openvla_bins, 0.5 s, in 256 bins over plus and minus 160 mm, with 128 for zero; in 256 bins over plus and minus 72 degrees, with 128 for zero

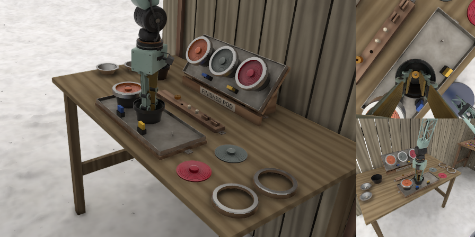R -107 -31 1410, -5 89 46, -40 41 -82, 25. Base. Camera 679, 5 -89 -46

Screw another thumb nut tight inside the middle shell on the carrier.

128 127 128 124 198 165 23 128 128 128
